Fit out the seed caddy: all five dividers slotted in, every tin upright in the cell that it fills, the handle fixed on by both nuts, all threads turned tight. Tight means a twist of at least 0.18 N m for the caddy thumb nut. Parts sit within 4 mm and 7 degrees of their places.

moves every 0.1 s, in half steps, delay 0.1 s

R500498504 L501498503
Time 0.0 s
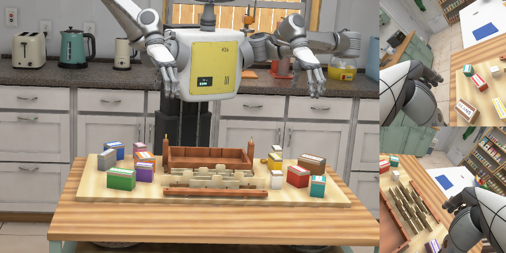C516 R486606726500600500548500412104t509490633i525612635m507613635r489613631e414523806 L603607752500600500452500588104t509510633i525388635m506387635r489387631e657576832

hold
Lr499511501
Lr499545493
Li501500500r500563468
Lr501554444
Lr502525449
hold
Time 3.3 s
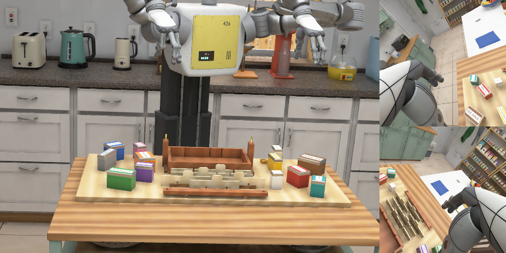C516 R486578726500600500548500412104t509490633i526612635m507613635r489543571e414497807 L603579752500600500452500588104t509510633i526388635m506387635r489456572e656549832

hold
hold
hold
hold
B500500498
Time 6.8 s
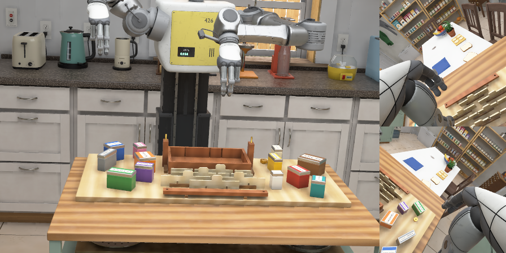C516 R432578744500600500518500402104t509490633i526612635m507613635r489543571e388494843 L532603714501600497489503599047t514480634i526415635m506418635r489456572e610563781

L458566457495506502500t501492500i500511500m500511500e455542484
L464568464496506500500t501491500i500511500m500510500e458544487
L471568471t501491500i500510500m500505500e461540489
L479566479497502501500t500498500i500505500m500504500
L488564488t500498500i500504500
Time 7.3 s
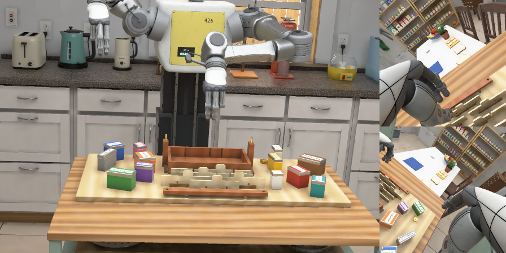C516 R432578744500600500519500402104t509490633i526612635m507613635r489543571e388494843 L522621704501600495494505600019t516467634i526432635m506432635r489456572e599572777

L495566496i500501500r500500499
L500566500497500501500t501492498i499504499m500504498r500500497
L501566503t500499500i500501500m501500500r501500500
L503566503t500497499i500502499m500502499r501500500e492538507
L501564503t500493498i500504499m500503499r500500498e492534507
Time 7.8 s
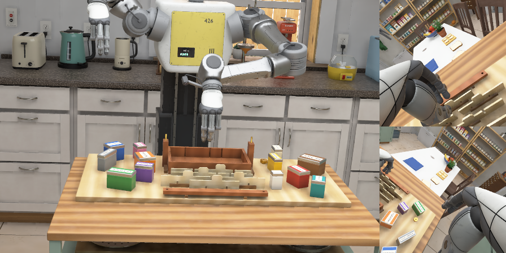C516 R432578744500600500518500402104t509490633i526612635m507613635r489543571e388494844 L520637702501600494494506600011t516463633i525435635m507436634r489456570e595584778

L501560503t500502500i500499500m500499500r500500501
L501558503t499503501
L504546502t499505502r500500502
L503538503
L501524503
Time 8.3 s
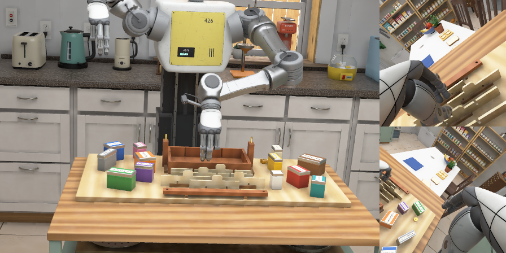C516 R432578744500600500518500402104t509490633i526612635m507613635r489543571e388494844 L520654702501600494494506600014t516465634i525434635m507434635r489457572e593592780

L501514503
L503504503
hold
hold
hold
hold
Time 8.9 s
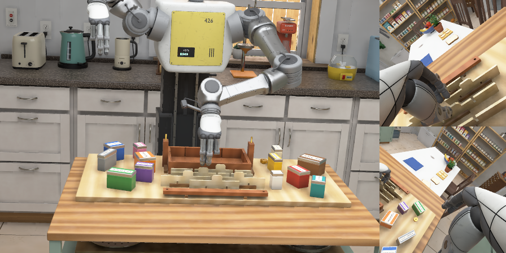C516 R432578744500600500518500402104t509490633i526612635m507613635r489543571e388494844 L520657702501600494494506600014t516465634i525434635m507434635r489456572e593595781

hold
L503496503
hold
hold
L501496503
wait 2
L499498502
hold
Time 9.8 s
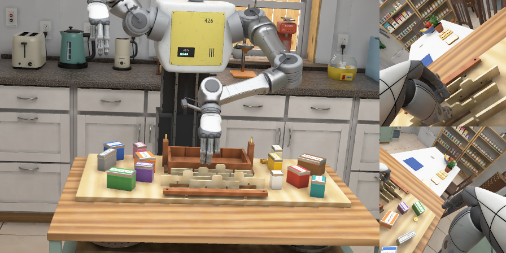C516 R432578744500600500518500402104t509490633i526612635m507613635r489543571e388494843 L521657702501600494494507600014t516465634i525434635m507434635r489456572e593595781

L499502502
L499506502
L499514502500502500500
L501520503e493506501
L501522503
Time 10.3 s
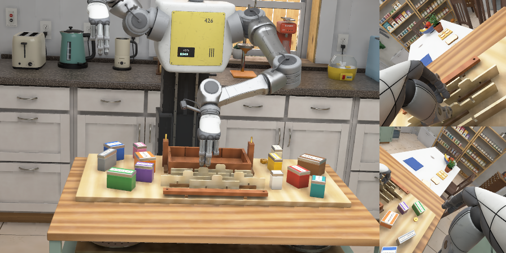C516 R432578744500600500518500402104t509490633i526612635m507613635r489543571e388494843 L520658702501600494494506600014t516465634i525434635m507434635r489456572e592596781

L501520503t500498500m500501501
L500516504t501495500i500503501m500504501
L500510504t501495500
Lt501495500i500504500m500506500
L504498502t501496500i500506499m500506499
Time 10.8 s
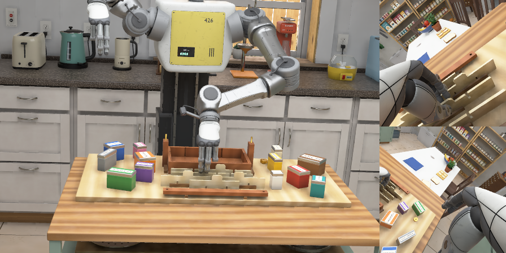C516 R432578744500600500518500402104t509490633i526612635m507613635r489543571e388494843 L520663702501600494495506600008t517461634i525436636m507437636r489456572e591598781

Lt501496500i500506499m500506499
Lt500501500i500505500m500501500
Lt500499499i500499500m500501499
L501496503t501491497i499502499m500504498r500500499
L501486503t502483494i499505497m499507496r500500497
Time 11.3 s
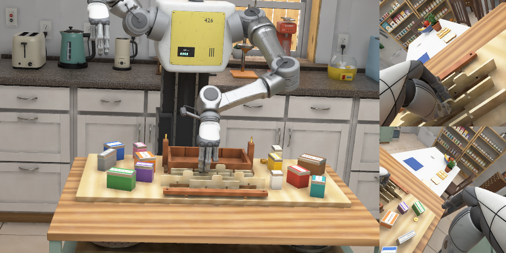C516 R432578744500600500518500402104t509490633i526612635m507613635r489543571e388494843 L520663702501600494495506600002t517460635i526442636m507442636r489456572e591598781

L501472503t502480493i498508497m499509496
L501448503t502482493r500500497
L501430507t501483493r500500497e511462490
L500430524499500502500t501483494i498509497r500500497e519460491
L500440544t501484494r500500497
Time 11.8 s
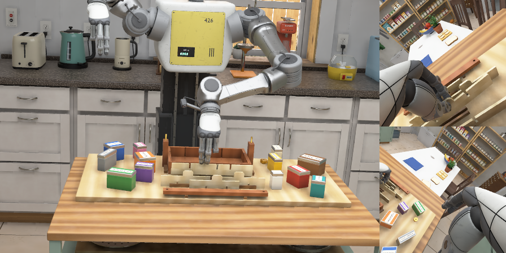C516 R432578744500600500518500402104t509490633i526612635m507613635r489543571e388494843 L520654702501600493495507600000t517457634i525441635m507442635r489456567e593593780

L497462573501500503500t501484494m499509495r500500497
L496480595502500505500t501483493r500499497
L496500604t501483493r500499497e535520520
L496510599500500504500t501483493e527522519
L496514575t501483494r500499498
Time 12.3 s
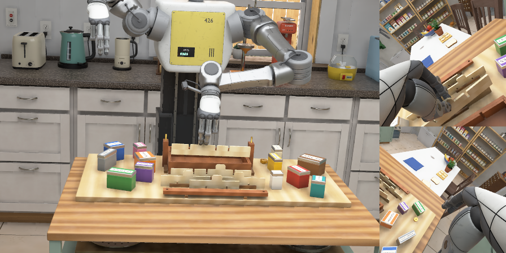C516 R432578744500600500519500402104t509490633i526612635m507613635r489543571e388494843 L519645718497600493495507600000t517457634i525441635m506443635r489456563e603592783

L499516550t501483494m500508496
L500510524t501483494r500499499
L500504509502500501500t501483493r499499499
L501500503502500501500t501483493
Lt501483493
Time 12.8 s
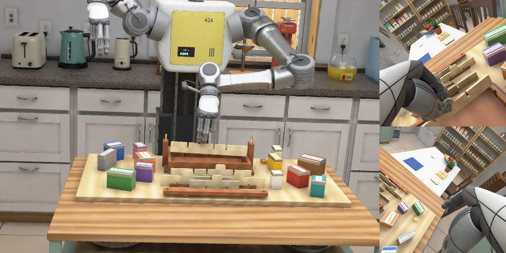C516 R432578744500600500518500402104t509490633i526612635m507613635r489543571e388494843 L518648732496600493494507600000t517457634i525441635m507443635r489454561e605596785

Lt500483494
L503498503498504499500t500483494
L503500503499508497500t500483494
L501500503499510497500t500483493
L501500503498508499500t500483493
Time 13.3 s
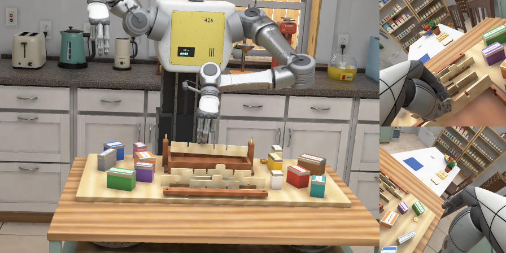C516 R432578744500600500519500402104t509490633i526612635m507613635r489543571e388494843 L518649732496600493497507600000t517457634i525441635m508443635r488454560e606596786

L503502503498506499500t500483493
L503506503t500483494
L502508501t500483494
L500510500499500502500t500483494
L501510503t500483493
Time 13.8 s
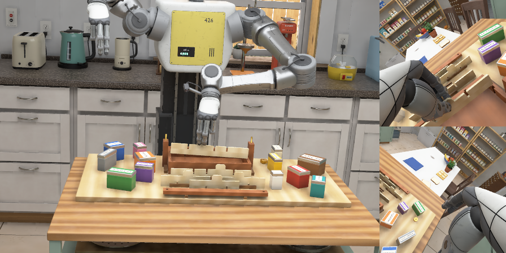C516 R432578744500600500518500402104t509490633i526612635m507613635r489543571e388494843 L518650732497600492502508600000t517457634i525441635m508443635r488454560e607596786

L501510507t500483493
L502508505t500483493
L503506503t500484494i499509496
L504504502t500484494
L504504502501500498500t500483494
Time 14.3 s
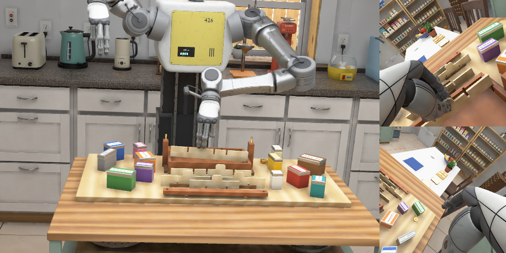C516 R432578744500600500518500402104t509490633i526612635m507613635r489543571e388494843 L518653732496600492502508600000t517457634i525441635m508443635r488454560e607598787

L502504501500500496500t500483494i498508497
L499504502500500496500t500483494e489492490
L498504504501500494500t500483494
L498504504501500494500t500484494
L499504502t500484493
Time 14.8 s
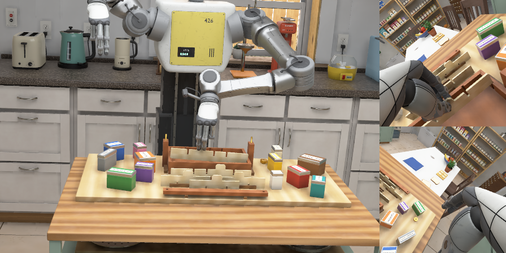C516 R432578744500600500518500402104t509490633i526612635m507613635r489543571e388494843 L518655732500600493502507600000t517457634i526441635m508443635r488454560e605597786

L499508502t500484493
L501512503t500484494
L501516503t500484494
L501518503t500484494
L501520503t500483494
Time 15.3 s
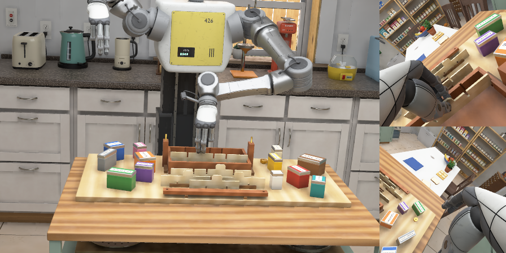C516 R432578744500600500519500402104t509490633i526612635m507613635r489543571e388494843 L518658732501600493502507600000t517457634i525441635m508443635r488454560e604599786

L503518503t500483494
L503512503t500484494
L501506503t500484494
Lt500484494
Lt500484494
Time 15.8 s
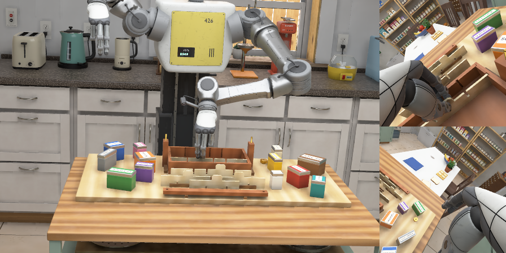C516 R432578744500600500518500402104t509490633i526612635m507613635r489543571e388494843 L518662732501600493502507600000t517457634i525441635m508443635r488454560e603602787

Lt500484494i498509496
Lt500484494
Re469526490 Lt500484494
Re443554485 Lt500484494
Re435570483 Lt500484494
Re441572479 Lt500484494
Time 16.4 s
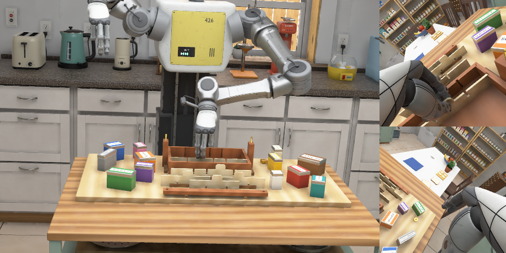C516 R432578744500600500518500402104t509490633i526612635m507613635r489543571e383499843 L518662732501600493502507600000t517457634i525441635m508443635r488454560e603601787

Re447570477 Lt500484494
Rt500503501i500498501m500499500e454566475 L504500502t500487495i499507497m499506497
R507498499t501507501i500495501m500495500 Lt500495498i500503499m499502499
R510500492t502510501i500491501m500492500e475548464 L504498502t500501500i500499500m500499500
R517504482t502511500i500492499m500490500e465584438
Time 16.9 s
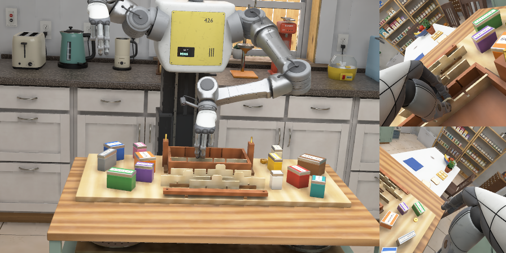C516 R432578744500600500518500402097t509495634i526606637m506610635r489543571e371515838 L518662732501600493502507600000t517458634i526441635m507442635r488454560e603601787

R521508470498502499500t502509499i500497498m500489500e450650402 Lt500501500i499499500
R530520454t501509500m500489500e464696364 L502494501m500499500
R541530444497502501500t501509500i500497499m500489500e497684353 L499490502t500502500i500498500m500497500
R553542438t502510500i500493500m500489500e527644365 L501482503t499506500i500494500m500492500r500501503
R555548437497502501500t502510500i500490500m500489500e541606391 L503474503m500494500r501502506
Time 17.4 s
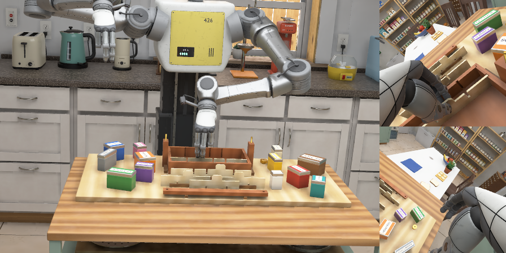C516 R439583732501600499517499401070t512510634i525599635m506593635r489543571e364550813 L517661732501600493502507600005t517460634i525438635m507439635r488454560e603601787

R554552439497502501500t502510500i500489500m500489500 L505470504t499504500r501502508
R551552438497502501500t501509500i500489500m500489500 L504470502i500499500r501502507
R547554436497502501500t501509500i500489500m500489500 L507478494r500501505
R548556434496502500500t501508500i500489500m500489500 L513484486500498500500m499500500
R548556434496502500500t501509500i500489500m500489500 L522492475500496500500e508486497
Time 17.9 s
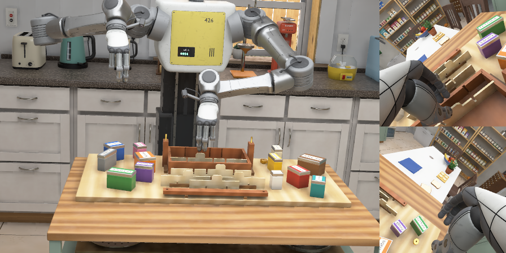C516 R451596717501600499515499401041t514523634i525583636m506577635r489543571e375572790 L519655732501600493502507600015t516465634i525434635m507434635r490457570e604598786

R550556435496502500500t501509500i500489500m500495500 L529496467r500500501e510486498
R549556437496504500500t500502500i500495500 L536498460501496503500e513488501
R549554437t500503499i500497499m500497499r500500499 L542498453501494503500e513488501
R547556436t500498500i500499500m500499500r501500500 L542500453499494502500
R548556434496502500500t500502500i500496500m500498500 L538502456500496500500
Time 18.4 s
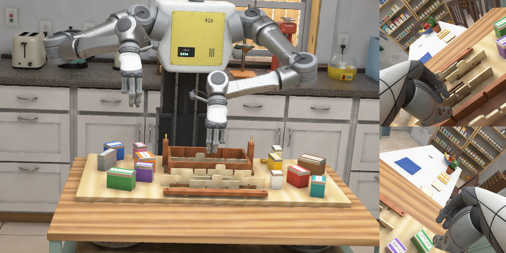C516 R465612697501600497513497401020t516532634i525570635m506567635r489543571e390585777 L527654720501600494498506600015t516465634i525434635m507434635r489457571e608594786

R546554433t500502500r500500501 L533506462500496500500
R547554436496502500500t500505499i500498499m500497499r499500500 L527510471
R547554436496502500500t500499500i500499500m501500500 L519510482499498502500
R547556436496504500500t500499500 L513506491
R546554433t500505499i500497499m500498499r500500499
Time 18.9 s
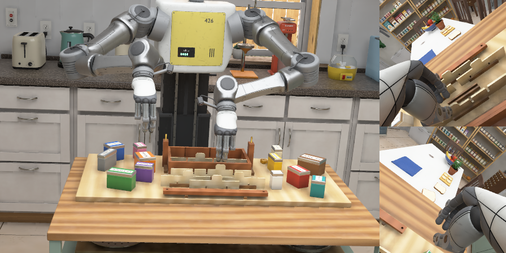C516 R477627679500600496511496401016t516534634i526567635m507565635r489543571e407594767 L534656712500600494495506600015t516465634i525434635m507434635r489457571e609594786

R545550435494502499500t501513497i499494498m499494498r500500497e577514472
R541546444t501517495i499492498m499492497 L501498503
R532536455496502500500t499496501i500502501m500503501r500500501
R521526470t498490503
R512512479
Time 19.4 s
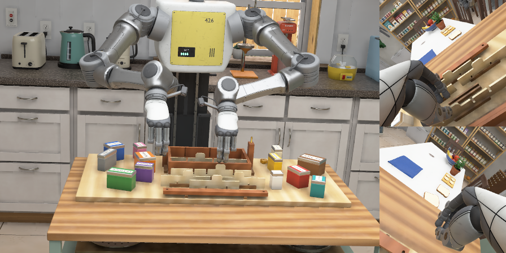C516 R487640665501600495509495400003t517543632i525562634m506562634r489543570e425598761 L534657711500600494495506600015t516465634i525434635m507434635r489457571e609594787

R504504491496500500500
R501500498
hold
hold
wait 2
R500496504
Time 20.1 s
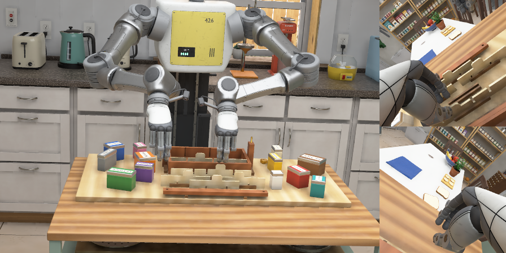C516 R488641662500600493508493401015t516535634i525566635m507566635r489543571e428599760 L534657712500600494495506600015t516465634i525434635m507434635r489457571e609594787

hold
R500494504
hold
hold
hold
L501502503498498499500
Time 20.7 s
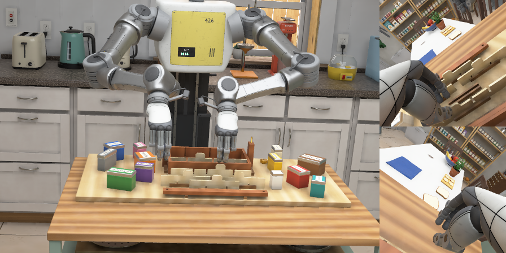C516 R488641663501600493508493401015t516535634i525566635m507566635r489543571e428599760 L534657712500600494495506600015t516465634i525434635m507434635r489457571e609594787

L499506502
L499514502
L500518500
L501522503
L503520503t500499500i500501500m500502500e494508499
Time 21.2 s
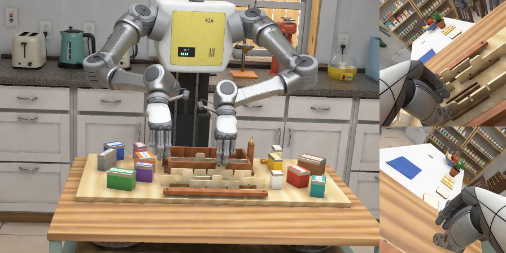C516 R488641663501600493508493401015t516535634i525566635m507566635r489543571e428599760 L534660711501600493494507600015t516465634i525434635m507434635r489457571e608596787

L503516503t501496500i500504500m500505500
L501508503
Lt501496500i500504500m500505500
Lt501496500i500504500m500505500
Li500504500m500505500
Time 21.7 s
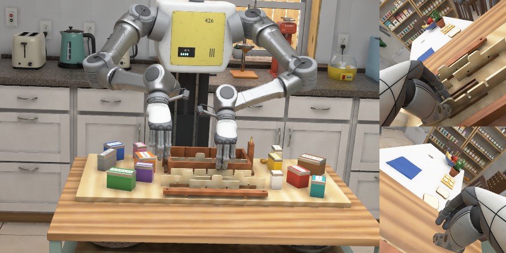C516 R488641663501600493508493401015t516535634i525566635m507566635r489543571e428599760 L534663711501600493494507600006t517461634i525438635m507440635r489457571e608598787

Lt501496500i500505500m500505500
Lt500501500i500505500m500500499
Lt500497499i500501500m500502499
L502488501t501489496i499503498m500505497r500499498
L501474503t502482494i498505497m499509496r500500497
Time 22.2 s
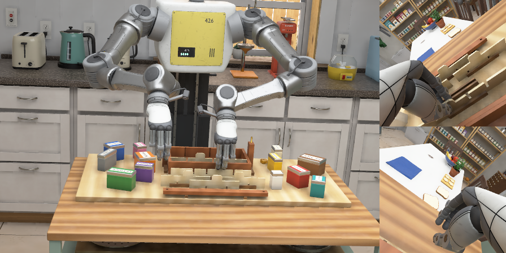C516 R488641663501600493508493401015t516535634i525566635m507566635r489543571e428599760 L534663711501600493494507600002t517461635i526443636m507442635r489457571e608598787

L501450503500502500500t502481493i498507497r500500497
L501430503500506500500t502482493m499510495r500500497
L500412504500516500500t501483494i499509497m500509496r500500497e520440490
L498408508500524500500t501483494r500500497e528430493
L499406506500532500500t501483494i498509496r500500497
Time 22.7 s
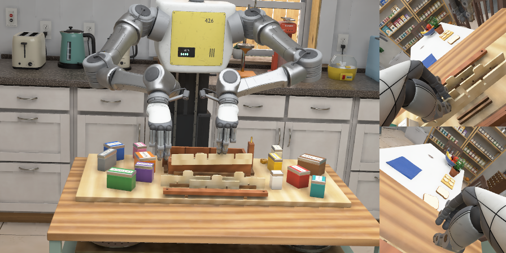C516 R488641663501600493508493401015t516535634i525566635m507566635r489543571e428599760 L534648712500600493502507600000t517458634i526442635m507444635r489456566e611590786

L498414508500538500500t501483493r500499497
L498432508501540498500t501483493r500499497
L498456510501540498500t501483493i498508497r500499497
L498476510500540500500t501483494r500499498
L498490510499540502500t501483494
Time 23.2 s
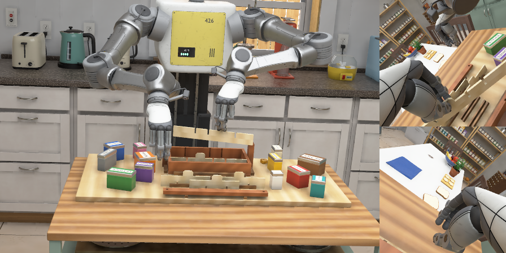C516 R488641663501600493508493401015t516535634i525566635m507566635r489543571e428599760 L533631713499600493535507593000t517458634i525442635m507444636r489455562e619574787

L496496509500538500500t501483494r500498499e511476505
L493498510500540500500t501483493e503472499
L493498510500540500500t501483493e501470498
L495498511502540501500t501483493e499470497
L494498513502538501500t501483494e493466492
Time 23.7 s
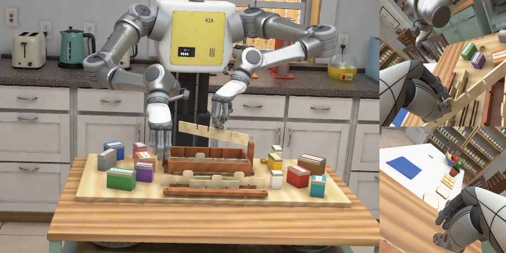C516 R488641663500600493508493401015t516535634i525566635m507566635r489543571e428599760 L532630715497600493566507575000t517458634i525442635m507444636r489453560e622568788

R501498503 L492496512500538500500t501483494
L491496514500540500500t501483494
L491498516500540500500t501483494
L491498516500540500500t501483494
L491498516500540500500t501483494
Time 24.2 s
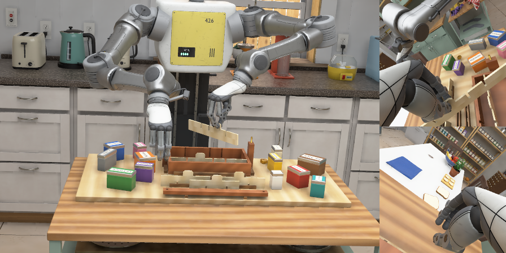C516 R488641663500600493508493401015t516535634i525566635m507566635r489543571e428599760 L529630718495600495588507547000t517458634i525442635m507444636r489453560e620559787

L488498516500540500500t501483494
L487498518500540500500t501483494
L489498519500540500500t501483494
L490498517500540500500t501483494
L492498518499540497500t501483494
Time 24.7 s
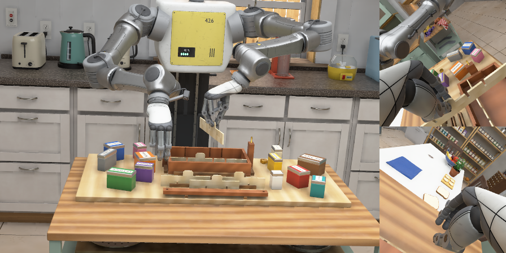C516 R488641663501600493508493401015t516535634i525566635m507566635r489543571e428599760 L526630722493600497599507513000t517458634i525442635m507444636r489453560e617563785

L489498519499540497500t501483494
L489498519500540500500t501483494e465516481
L488498521500540500500t501483494i499508497
L491496520500540500500t501483494
L490498522500540500500t501483494m498509495
